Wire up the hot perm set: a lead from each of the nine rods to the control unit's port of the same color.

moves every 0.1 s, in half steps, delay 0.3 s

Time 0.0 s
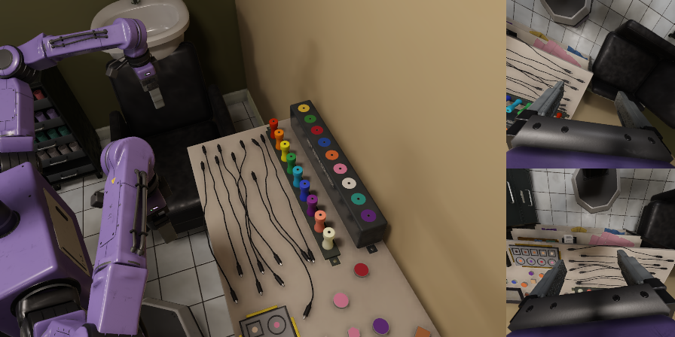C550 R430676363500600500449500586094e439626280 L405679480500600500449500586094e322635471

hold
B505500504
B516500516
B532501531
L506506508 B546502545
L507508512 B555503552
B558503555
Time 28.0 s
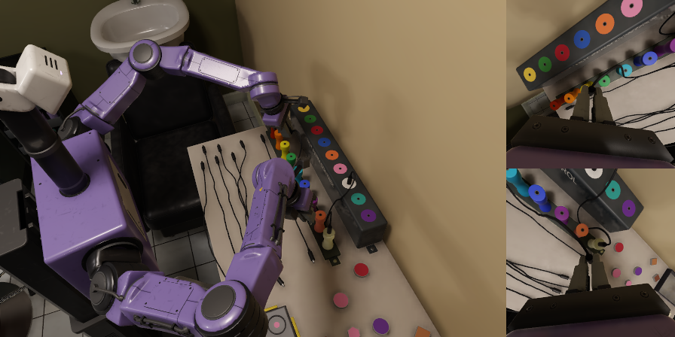C550 R517710383539592509584469455011e477644297 L509707457531595511466522409011e413644477

R536526543560542486500 L600498424470470450500
R521552531553538488500 L602512423473472455500
R505568518540528492500 L595536427480480467500
R493574509 L582556438
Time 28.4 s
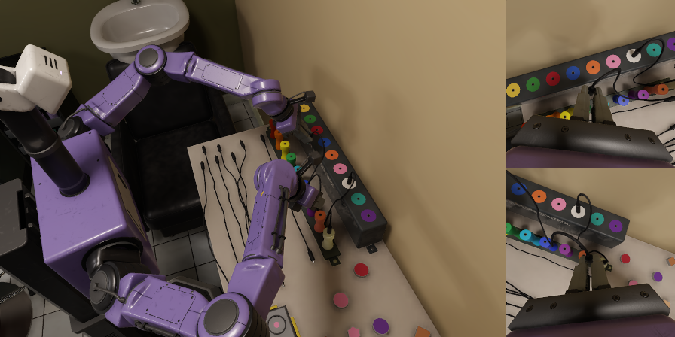C550 R524705391550582527567483428011e478648294 L524703445554584504488512401011e417648475

R491564502 L559566458
R489552501 L537566477499500496500
R492534500 L519550491
R494520500 L507532498
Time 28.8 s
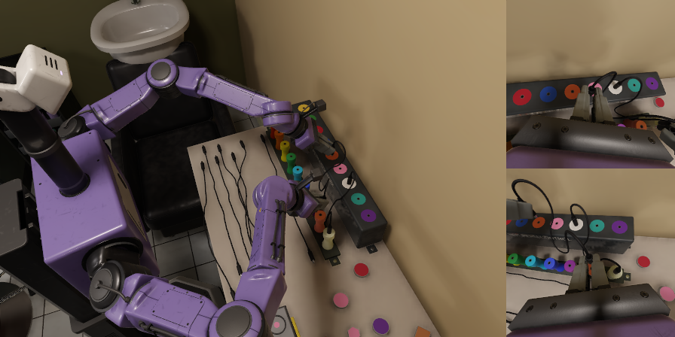C550 R526714394560572536553499415011e480655294 L539706434569572502502501400011e425656467

L502514499
R498504499
hold
hold
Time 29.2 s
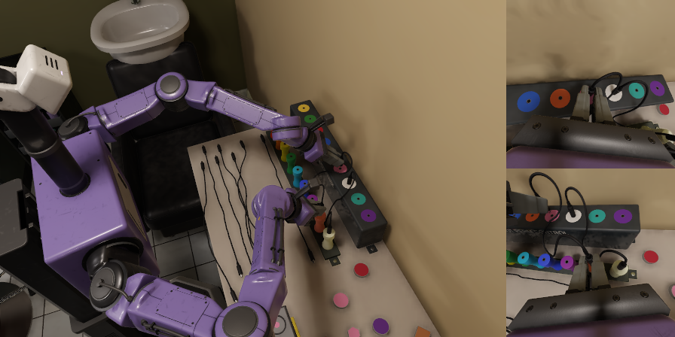C550 R525720394560571537552500415011e481658294 L544715432570571501502500400011e428662462

hold
hold
R500502500 L499500502504500499500
R500506500 L499502502507500498500
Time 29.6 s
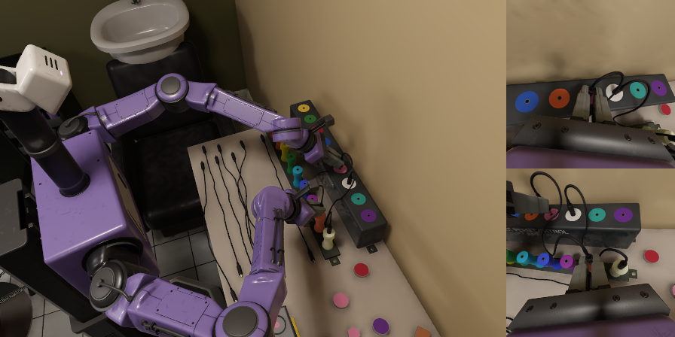C550 R525721394560571537552500415011e481658294 L544716432570571502502500400011e428662462

R499510502 L499504502
R498512501 L499510502504500499500
R500518500 L501518502503500503500
R502526501499500502500 L501528502
R506538500496500505500 L506540502500500506500
